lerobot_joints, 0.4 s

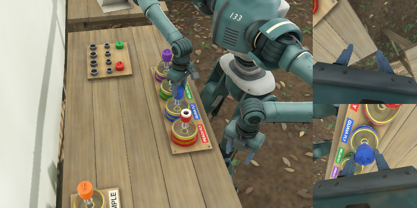R joints 100 5 -106 108 -86 73 -14, 328 47 153, 1 0 -100, 91 41 1, 45. L joints 103 100 -105 124 -93 90 -126, 301 432 178, 1 0 -100, -49 87 0, 59. Torso joints 445. Base. Camera 804 901 1053, -28 -64 -71, -92 40 0
{"right_j1.pos": 99.6, "right_j2.pos": 5.5, "right_j3.pos": -105.8, "right_j4.pos": 107.7, "right_j5.pos": -85.8, "right_j6.pos": 73.3, "right_j7.pos": -14.1, "right_grip.pos": 41, "left_j1.pos": 103.2, "left_j2.pos": 99.8, "left_j3.pos": -104.7, "left_j4.pos": 123.9, "left_j5.pos": -92.8, "left_j6.pos": 89.6, "left_j7.pos": -126.2, "left_grip.pos": 54, "t1.pos": 444.7, "forward.pos": 0.0, "left.pos": 0.0, "turn_left.pos": 0.0}

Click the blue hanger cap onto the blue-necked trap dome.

{"right_j1.pos": 98.0, "right_j2.pos": 5.0, "right_j3.pos": -107.3, "right_j4.pos": 106.8, "right_j5.pos": -87.5, "right_j6.pos": 72.0, "right_j7.pos": -14.3, "right_grip.pos": 32, "left_j1.pos": 103.2, "left_j2.pos": 99.4, "left_j3.pos": -104.7, "left_j4.pos": 123.4, "left_j5.pos": -92.7, "left_j6.pos": 89.6, "left_j7.pos": -126.3, "left_grip.pos": 54, "t1.pos": 443.8, "forward.pos": -0.1, "left.pos": -0.3, "turn_left.pos": 0.0}
